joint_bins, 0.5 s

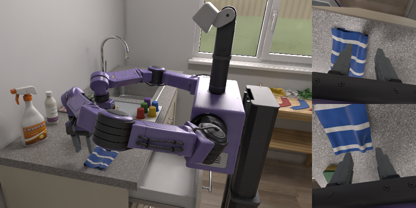R joints 92 22 94 81 54 121 -70, 522 -53 983, -10 0 -99, 99 -2 -10, 46. L joints 113 34 67 89 -34 -102 -10, 525 153 984, -11 0 -99, 99 -1 -11, 46. Torso joints 732. Base. Camera 102 903 1555, 18 -90 -41, -98 -21 4

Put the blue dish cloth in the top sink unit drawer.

121 132 129 140 120 116 140 124 126 136 126 146 105 146 130 108 128 128 128 128
